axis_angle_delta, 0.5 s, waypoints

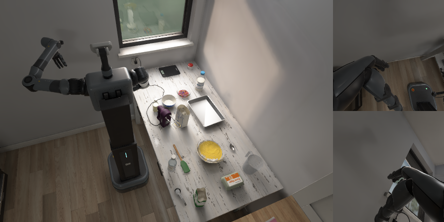R 521 -5 191, 93 -19 -31, 31 -4 95, 96, tips 16 -13 122, 29 104 124, 6 107 125, -18 107 121. L 515 315 430, -47 -34 -82, -76 -31 57, 96, tips 17 13 122, 29 -105 124, 6 -107 125, -18 -107 121. Base. Camera -1008 20 1552, 57 -25 -78, -33 -94 6

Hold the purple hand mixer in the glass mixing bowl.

right position: -0.9 -0.8 -0.9; rotation: 0.40 0.36 -0.84 4.9; thumb: 0.0 0.0 0.0; index: 0.1 0.2 0.0; middle: 0.0 0.0 0.0; ring: 0.0 0.0 0.0
left position: -0.1 0.0 0.0; rotation: -0.66 -0.75 0.04 0.2; thumb: 0.0 0.0 0.1; index: 0.0 -0.1 0.0; middle: 0.0 0.1 0.0; ring: 0.0 0.0 0.0
base: 0.0 0.0 0.0
